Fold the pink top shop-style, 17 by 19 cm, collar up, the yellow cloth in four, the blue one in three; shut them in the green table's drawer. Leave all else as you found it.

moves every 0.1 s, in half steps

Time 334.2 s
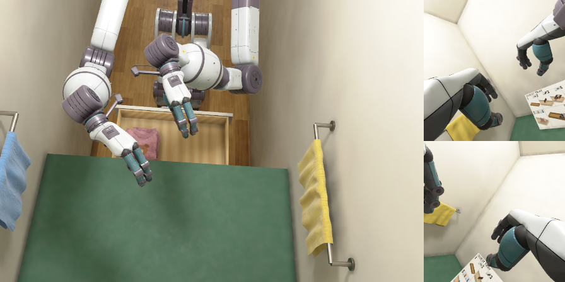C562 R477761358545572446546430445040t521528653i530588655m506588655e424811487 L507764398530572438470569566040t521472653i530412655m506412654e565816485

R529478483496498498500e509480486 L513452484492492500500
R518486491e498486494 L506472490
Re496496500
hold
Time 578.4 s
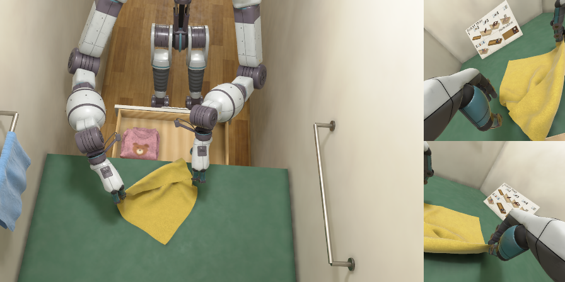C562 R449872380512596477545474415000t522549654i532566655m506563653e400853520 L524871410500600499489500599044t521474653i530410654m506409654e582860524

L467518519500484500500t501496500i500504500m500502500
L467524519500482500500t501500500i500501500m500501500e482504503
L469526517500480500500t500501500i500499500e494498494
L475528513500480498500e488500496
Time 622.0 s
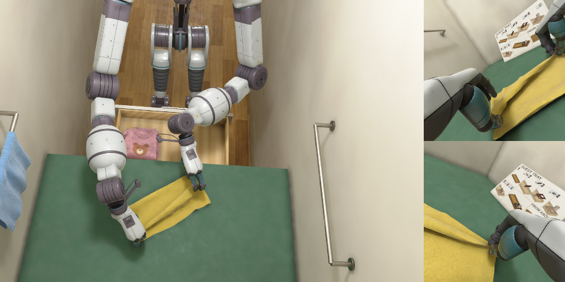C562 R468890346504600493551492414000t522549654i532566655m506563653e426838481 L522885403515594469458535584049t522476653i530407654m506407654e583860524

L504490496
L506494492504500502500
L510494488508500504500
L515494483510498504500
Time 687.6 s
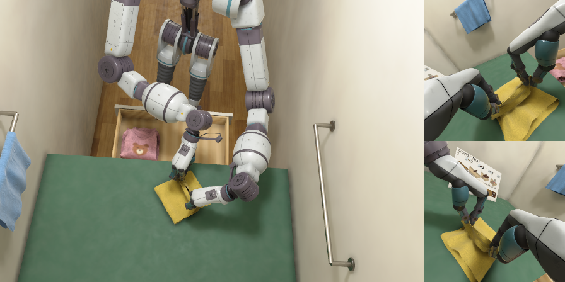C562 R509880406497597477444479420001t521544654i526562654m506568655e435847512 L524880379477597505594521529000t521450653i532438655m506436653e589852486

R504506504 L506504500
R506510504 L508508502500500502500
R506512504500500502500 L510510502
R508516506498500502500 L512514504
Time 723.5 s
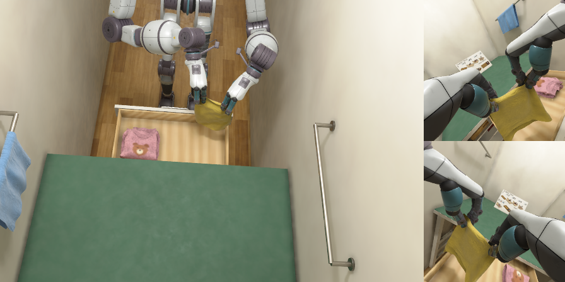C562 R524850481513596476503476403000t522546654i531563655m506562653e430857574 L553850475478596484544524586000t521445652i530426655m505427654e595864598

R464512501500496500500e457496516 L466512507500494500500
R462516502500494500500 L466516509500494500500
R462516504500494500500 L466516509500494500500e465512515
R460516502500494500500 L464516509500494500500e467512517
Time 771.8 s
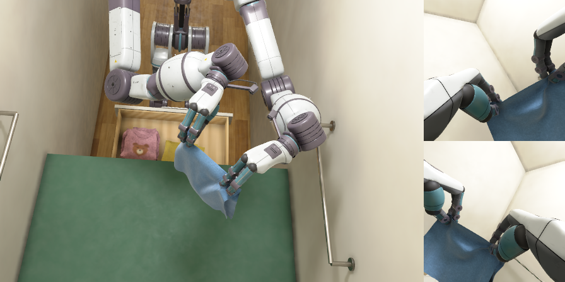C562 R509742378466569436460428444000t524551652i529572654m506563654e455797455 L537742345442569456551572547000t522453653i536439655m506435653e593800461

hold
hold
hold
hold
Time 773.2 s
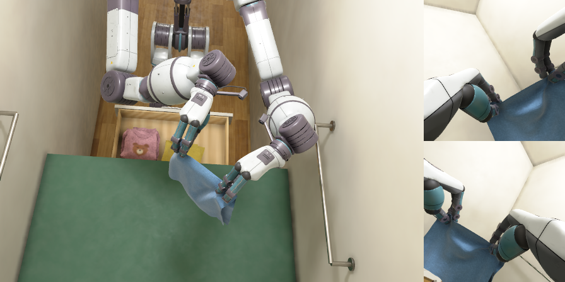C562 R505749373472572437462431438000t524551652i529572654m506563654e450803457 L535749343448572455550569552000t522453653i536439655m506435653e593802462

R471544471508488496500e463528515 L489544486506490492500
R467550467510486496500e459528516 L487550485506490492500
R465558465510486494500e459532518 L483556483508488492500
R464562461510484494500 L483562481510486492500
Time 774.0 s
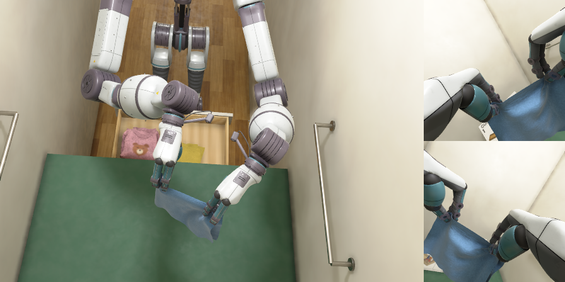C562 R492776356490584447475446420000t524551652i529572654m506563654e428811463 L529777335466584458545554572000t521452652i536439655m506435653e588809464

R460588448516478495500e451516522 L479582479512484492500
R464588449516478497500e461518520 L483586481514482493500
R466588451514480497500e467514517 L483586481514482493500
R468592453514480497500e473512515 L483588481514484493500
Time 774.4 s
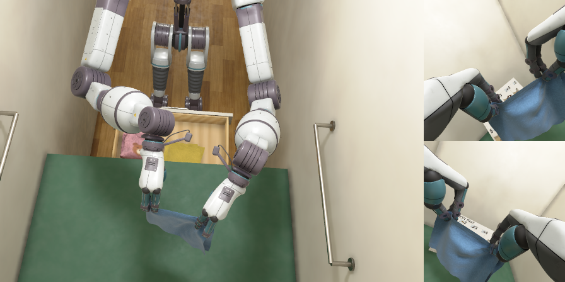C562 R485793347499589455485455412000t524551652i529572654m506563654e420814467 L525793332474589463538545581000t521452652i536439655m506435653e583813464

R470586453514480497500e478506511 L483580483512486492500
R472582455512482496500e484500505 L483580485512486494500
R476582459512484498500 L487580485512486494500
R479576463512484498500 L486574487510488496500
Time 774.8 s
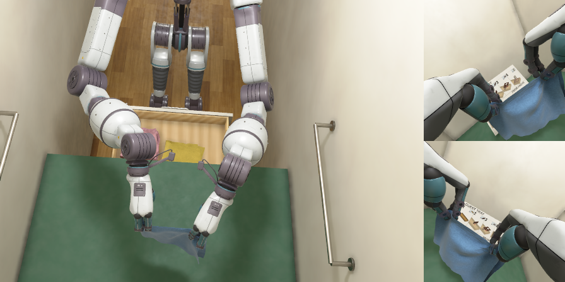C562 R480814336506594466498466406000t524551652i529572654m506563654e417815468 L521814328483594471530533590000t521452652i536439655m506435653e577816464

R481566465510486498500 L488564488508490496500
R483562469508488500500 L490562490508492496500
R487558473508490500500 L490552492508492496500e492496496
R487550477506490500500 L492546494506492498500e506490494
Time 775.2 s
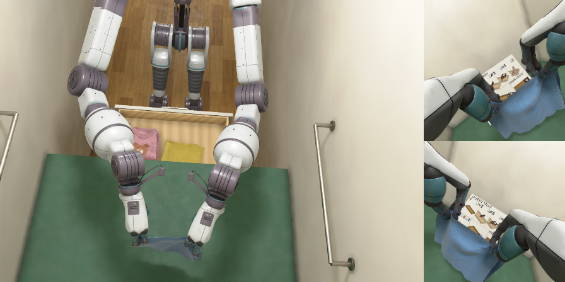C562 R477827330509596474507473404000t524551652i529572654m506563654e418813467 L519828326487596476524526593000t521452652i536439655m506435653e572816464

R491542482506492500500 L496538494504494498500e504492496
R493536484506494500500 L496534496504496498500
R493532486504496500500 L496528496504496500500
R490526488502496500500 L498524496504496500500
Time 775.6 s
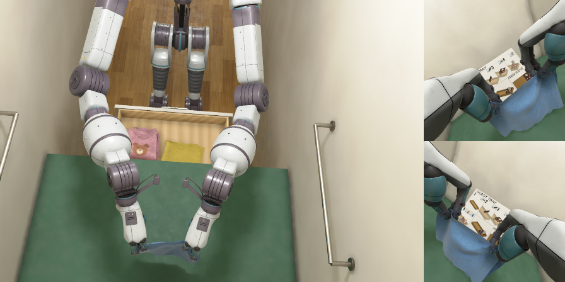C562 R476835327510597479512477403000t524551652i529572654m506563654e420812465 L518835325488597479520523595000t521452652i536439655m506435653e571816463

R492522490502496500500 L498520496
R494518492502496500500 L498516498502498498500
L500510500
R496504498 L500502500
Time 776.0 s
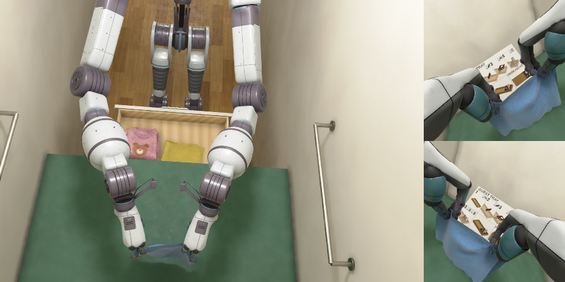C562 R475839325510597480515479403000t524551652i529572654m506563654e421811465 L517839324490598481519521596000t521452652i536439655m506435653e570816463

R496502500
hold
hold
hold
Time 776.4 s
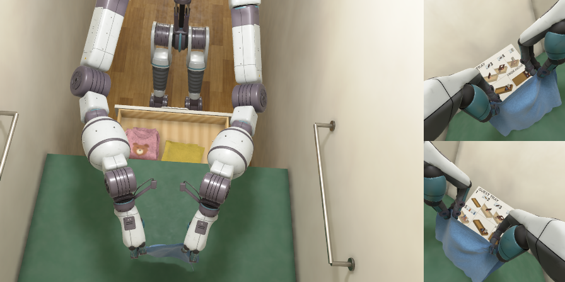C562 R475839325510597480515479403000t524551652i529572654m506563654e421811465 L517839324490598481519521596000t521452652i536439655m506435653e570816463

hold
hold
hold
hold
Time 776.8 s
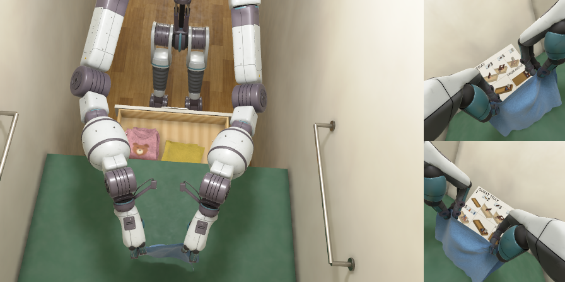C562 R475839325510597480515479403000t524551652i529572654m506563654e421811465 L517839324490598481519521596000t521452652i536439655m506435653e570816463

hold
hold
R498510506502500500500 L502508506502500500500
R498520512 L502518512
R497528514504502500500 L501524516502502500500
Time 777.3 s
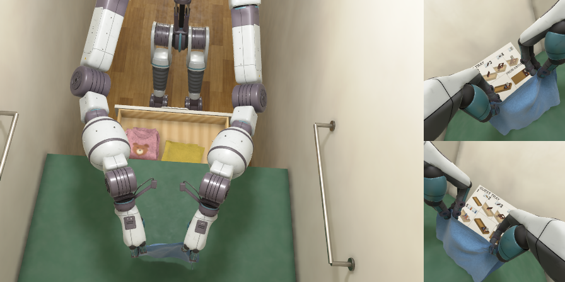C562 R475842327510598481515480403000t524551652i529572654m506563654e421812466 L517842326490598482519520596000t521452652i536439655m506435653e570817464

R497528516 L503522518502502500500
R497526518502500502500 L503520518504500500500
R497528522504500502500 L503524522
R497528526504500500500 L503526528504500500500
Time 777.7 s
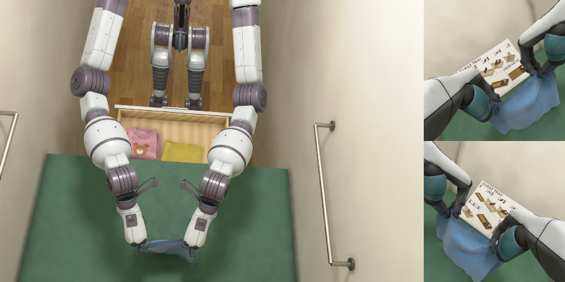C562 R475847331510598483515482403000t524552652i529572654m506563654e419816468 L517847330490598484519518597000t521452652i536439655m506435653e571821467

R497530530504500500500 L503528532504500498500
R497530536506500500500 L503526536504502498500
R496528540506500502500e477518521 L502528540506502498500
R498530546506500502500 L504528546506500500500
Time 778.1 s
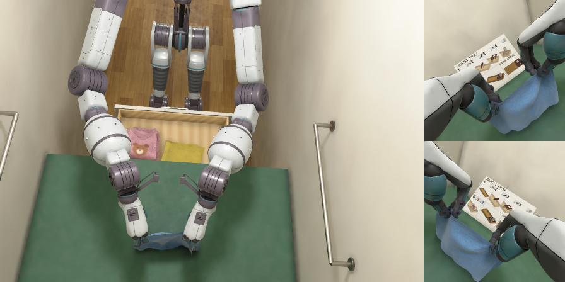C562 R475853339509599487515485402000t524552652i529572654m506563654e416820472 L518853338491599487519514597000t521452652i536439655m506435653e574826471

R498534550506500500500 L502530550506500500500
R498536552508500500500 L504534552508500498500
R498536550508500502500 L504532550508502498500
R498538550508500502500 L502536550508502498500
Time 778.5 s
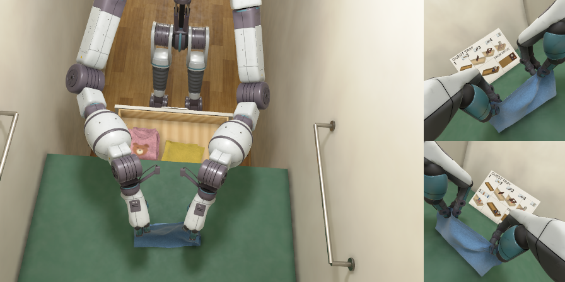C562 R476861350508599491516490402000t524552652i529572654m506563654e412826479 L518861349492599492519510598000t521452652i536439655m506435653e578833478

R498542550508500500500 L502538552508500498500
R496542550510502500500 L502538552508500498500
R496538550508500502500 L502536550508502498500
R498538548508500502500 L504536548508502498500e521518527
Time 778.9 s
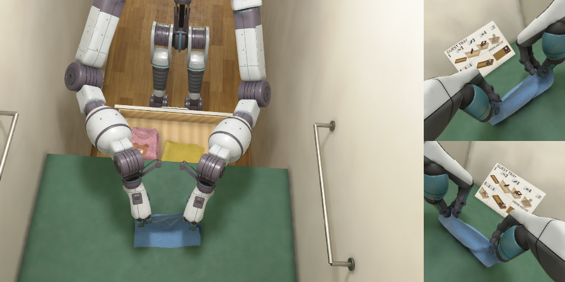C562 R476869361507600496516495401000t524552652i529572654m506563654e409832485 L518869360493600497519504598000t521452652i536439655m506435653e581839485

R498538546508500500500 L504536546508500498500
R498534544508500500500i500485494 L502532544508500500500
R496532542508500502500 L502530542506500500500
R496530538506500502500e485510519 L502526540506500498500
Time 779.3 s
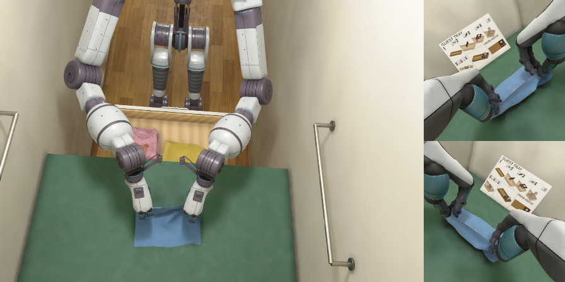C562 R476876371507600502516501401000t524552652i530572654m506563654e406836491 L518876370493600502519500598000t521452652i536439655m506435653e584843491

R499528536506500500500e485508519 L504526538506500498500
R499524534506500500500 L503522534506502500500
R497522532 L503522532506502500500
R497522530504500502500 L503518528
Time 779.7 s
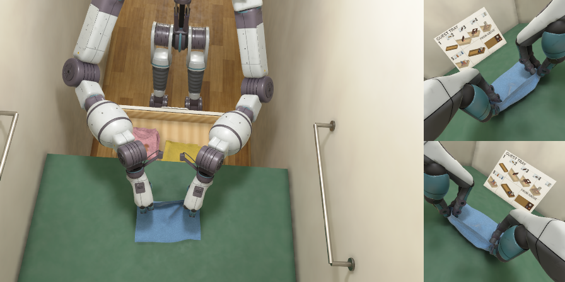C562 R476881378507600505516503401000t524552652i530572654m506563654e403838495 L519881377494600505519496598000t521452652i536439655m506435653e585846496

R497520526506502502500 L501516528504500498500
R497516524 L501516526504500498500
R497516522504500500500 L501514522504500500500
R497512514 L501508514
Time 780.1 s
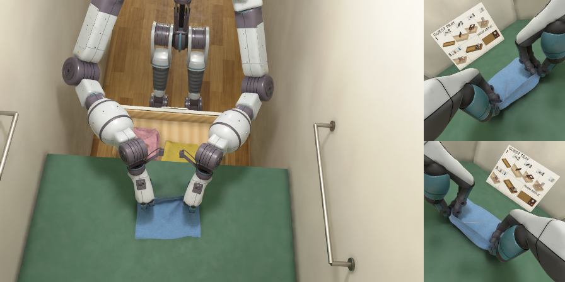C562 R476884383506600507515506401000t524552652i530572654m506563654e402840498 L518884382494600507519494598000t521452652i536439655m506435653e586848499

R496504504
L502498500
hold
R496502500 L502500502
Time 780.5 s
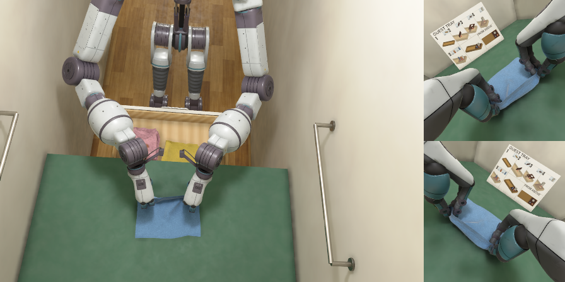C562 R476885383506599508516507401000t524552652i530572654m506563654e402840498 L519884382494600508519493598000t521452652i536439655m506435653e587848500

R498504504 L502502506
R498506510502500502500 L502504510502502498500
R497510516504500502500 L503508516504502498500
R497512520 L503510520
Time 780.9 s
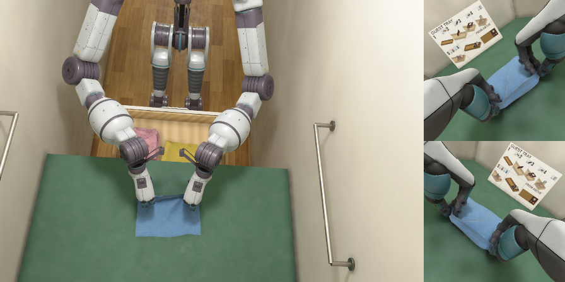C562 R476886386506599509516508402000t524552652i530572654m506563654e402840499 L519886385495599509519492598000t521452652i536439655m506435653e587848501

R497516524504500500500 L503516526504500500500
R497518528504500500500 L501516528504500500500
R497516526504502500500 L501514526504500500500
R497516522 L501514522504502498500
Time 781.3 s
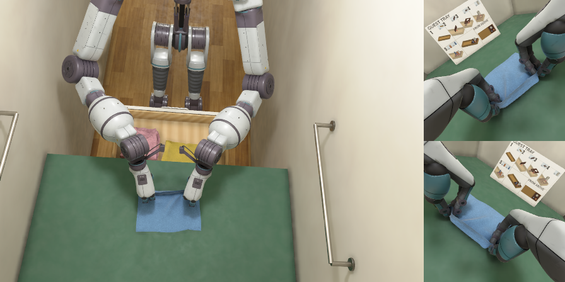C562 R476889392506599512515511402000t524552652i530572654m506563654e401842503 L519889391495599512519489598000t521452652i536439655m506435653e588850504

R497514516504500502500 L501510518
R498512512 L501508514502500500500
R498508506 L502506508t503477491
hold
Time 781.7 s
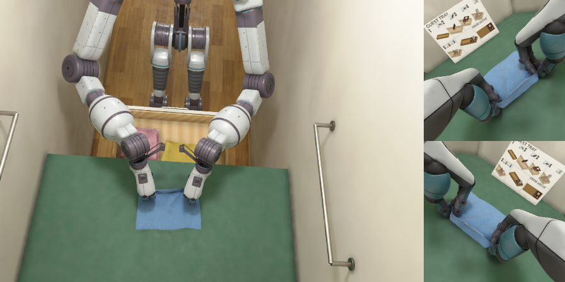C562 R476891394505599513515512402000t524552652i530572654m506563654e401843504 L519890393496599513519489598000t521451652i536439655m506435653e589851506

hold
R496504502i499486494 Lm501505498
R496502504t499511495i499492496m500500498 L502502504t502487495i494509496m500499500
R496502504t498492500i500505499m500512500 Lt501505499i495492500m500488501
R496502504t497479502i500513501m500523502 L504502504t500517501i496482500m500487500
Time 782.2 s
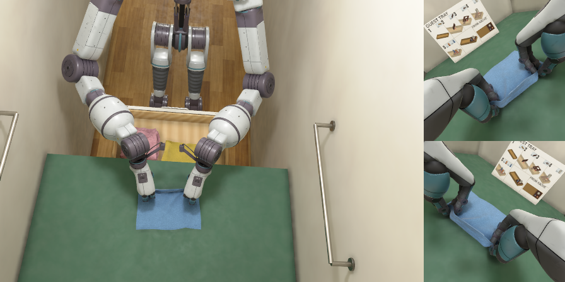C562 R476891394505599513515512402002t523549651i530574653m506570653e400843504 L519891393496599513519488598001t521453651i532434655m506429653e589851506

Rt498477502i500515502m500520501 L502502504t501520501i499477499m500481501
R500500502m500513500 L500498502i498483499m500484501
Rt500494500i500503500m500507500 L500498502t500506501i498491500m500487501
R498502504 L500500502m500492501
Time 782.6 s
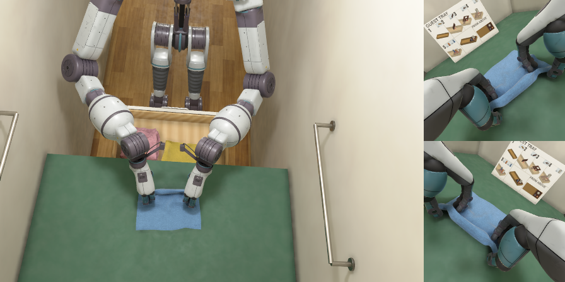C562 R476891395505599513515512402036t522529653i529586655m506586654e400843505 L519891394496599513519488597038t521471653i530414654m506410654e589851507

L500500504i500499501
R498500502 Lm500498501
R498492502 L502492502m500500501
R498482500498500498500 L502482500498500500500m500502501
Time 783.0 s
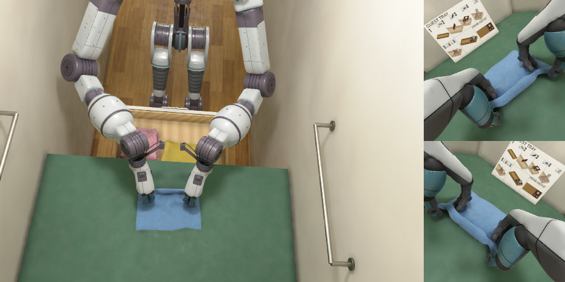C562 R475890395505599513515512402037t522529653i530586654m506588654e399843505 L520889395496599513519488598039t521471654i530414655m506408655e590851507

R498474498496500498500m500499500 L502474498m500504500
R498474500496500500500 L502474500498500502500m500505499
R498474500496500500500 L502474498496500502500
R498474496496500500500m500499500 L504474496496500500500
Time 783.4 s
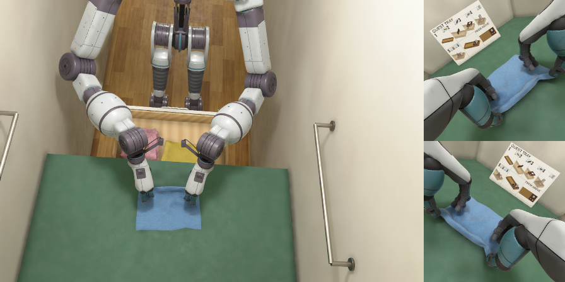C562 R475884395506599509515508402037t522529653i530586654m506587654e397842505 L520884394495599510519491598037t521471654i530414655m506413654e591851507

R496472488496500500500 L505472486494500500500
R495472478494500500500e493486486 L505472476494500502500
R493474464494500498500 L503474464494500502500
R492476452494500498500 L504474452494500502500
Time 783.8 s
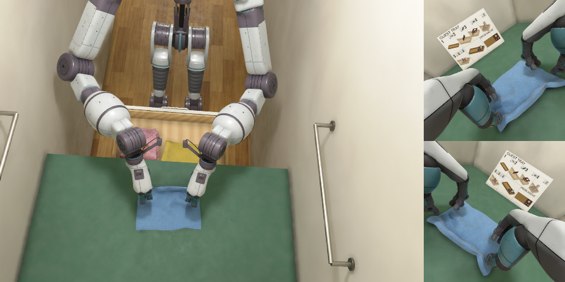C562 R474879390506600506515505401036t522529653i530586654m506586654e397840503 L521878389494600506519495598037t521471654i530414655m506413654e591849504

R492478444494500500500 L504478444494500502500
R494482440494500500500 L504482438494500502500
R494490440494500500500 L502492440494500500500e489480464
R494496446494502500500 L502496446494500500500
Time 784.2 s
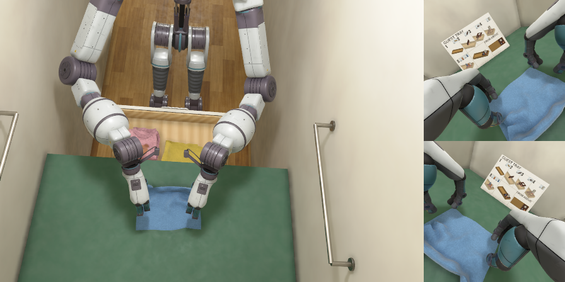C562 R472875375507600501515500401036t522529653i530586654m506586654e400837496 L522874375494600502519500598037t521471654i530414655m506413654e589845496

R496500450494504502500 L500500450494496500500
R498502454494506504500 L500502454494494498500
R498504458496508504500 L500504460496492496500
R499508464496508504500 L499508464496492494500
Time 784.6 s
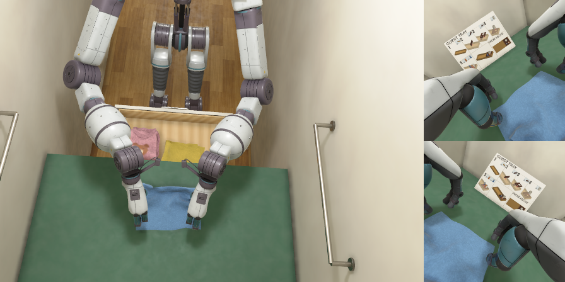C562 R472875367505600499511498401036t522529653i530586654m506586654e405835490 L522875366495600499515502599037t521471654i530414655m506413654e584842490

R501510468496508506500 L497508466496492494500
R499508472498506506500 L499508472496494496500
R501508476498506504500 L499506476496494496500
R501508480498506504500 L499508480498494496500
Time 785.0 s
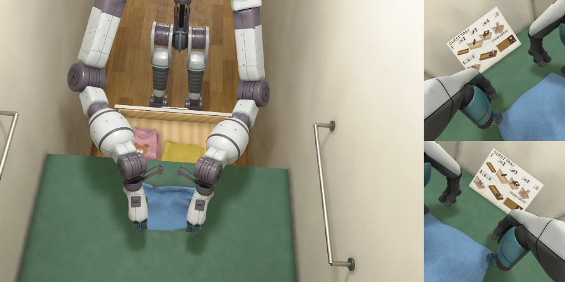C562 R472878360501600497506497400036t522529653i530586654m506586654e410834487 L522877359499600497510503599037t521471654i530414655m506413654e580841487

R500506488 L498506490
L500502496
R500498500
hold
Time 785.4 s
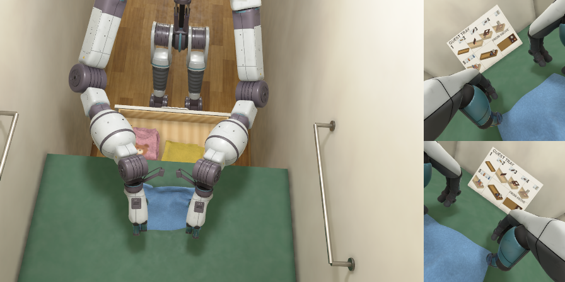C562 R472878359500600496505496400036t522529653i530586654m506586654e412834486 L522877358500600497509503600037t521471654i530414655m506413654e578840486

hold
hold
hold
L500500502
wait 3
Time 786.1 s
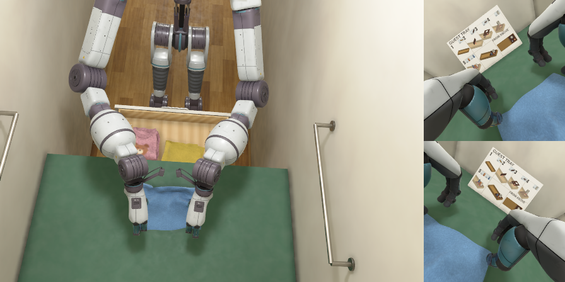C562 R472878359500600496505496400036t522529653i530586654m506586654e412834486 L522877358500600496509504600037t521471654i530414655m506413654e578840486

R502508502 L502508506
R502514506 L504516512
R502520510502498500500 L505522516500502500500
R502520510 L505520516500502502500
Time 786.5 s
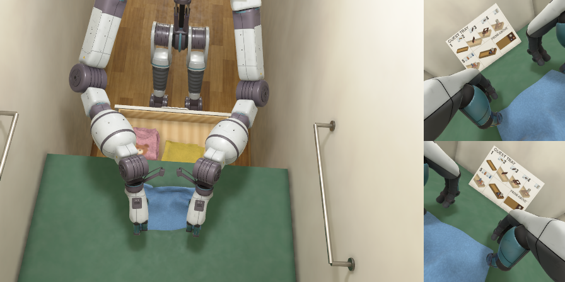C562 R472880359500600497505497400036t522529653i530586654m506586654e412835487 L522880360500600497509503600037t521471654i530414655m506413654e579842488

R504524510500498498500 L507522518500502502500
R504528512502498498500 L507528520
R502526512502498498500 L505528520502502500500
R502520510500498498500e492502508 L503522518502504502500
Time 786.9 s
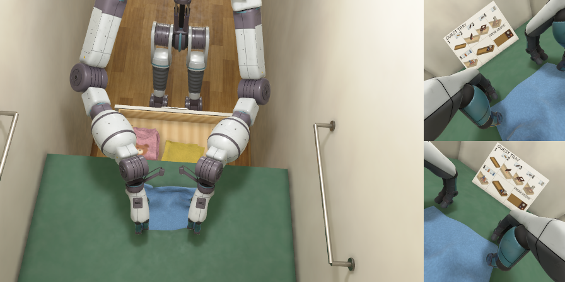C562 R473886362502600498507498400036t522529653i530586654m506586654e412837489 L524886364499600497511503599037t521471654i530414655m506413654e582845492

R502520510500498500500 L505520516
R502518508500498500500 L505520514
R502516504 L504514508
R500512500 L502512502
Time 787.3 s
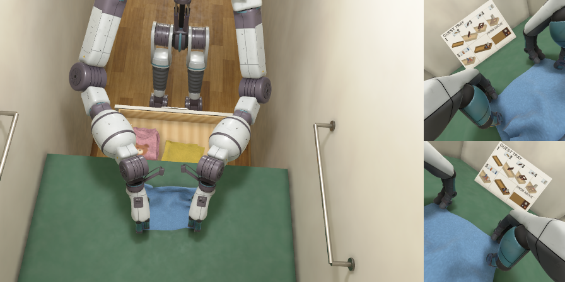C562 R473890364502600498508498400036t522529653i530586654m506586654e411837490 L525889367498600497512503599037t521471654i530414655m506413654e583846495

R500510500 L500512500
R500512500 L500514500
R500512500 L500512500
R500508500 L500508500
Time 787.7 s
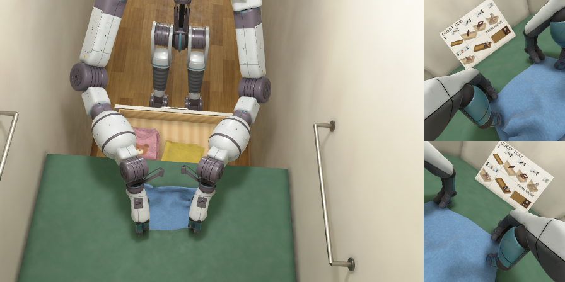C562 R473892364502600498508498400036t522529653i530586654m506586654e412838490 L525891367498600498512503599037t521471654i530414655m506413654e583846495

R500506500 L500510500t500499499
hold
hold
Rt500499501
Rt500500501i500499500m500499500 Li500503499m500502500
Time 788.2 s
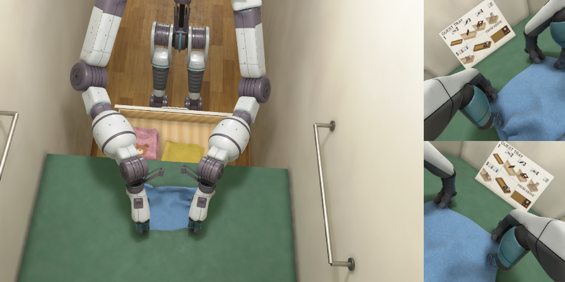C562 R473892364502600498508498400035t521530653i530586654m506586654e412838490 L525892367498600498512502599037t521470653i530414655m506413654e582846495

R500504498500500500500t500503500i500495500m500495500 Lt500497501i500506500m500505500
Rt500504500
Rt500505500i500495500m500495500 Lt500496500i500505500m500505500
Ri500495500m500495500 Lt500495500i500506500m500505500
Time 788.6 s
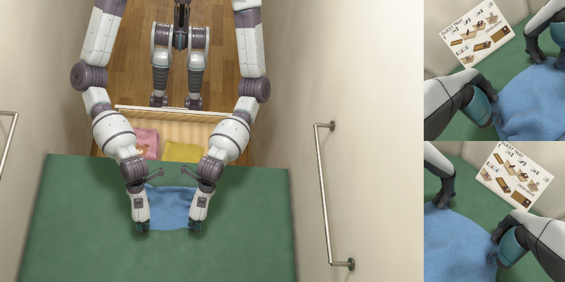C562 R473892364502600499508498400030t521532653i529582655m506582654e412838490 L525892367498600498512502599031t521469654i530419655m506418654e582846495

Rt500505500i500495500m500495500 Lt500494500i500506500m500505500
Rt500506500i500495500m500495500 Lt500499500i500506500m500505500
Rt500506500i500495500m500495500 Li500506500m500505500
Rt500507499i500495500m500495500 Li500506500m500505500
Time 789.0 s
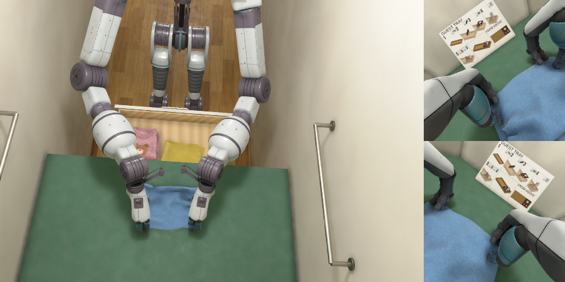C562 R473892364502600498508498400020t521535654i529575655m506576655e412838490 L525892368498600498512502599023t521469654i530427655m506425655e582846495

Rt500508499i500494500m500495500 Li500506500m500505500
Rt500503499i500494500m500494500 Li500507500m500505500
Ri500494500m500494500 Li500507500m500505500
Ri500493499m500499499 Li500507499m500505500
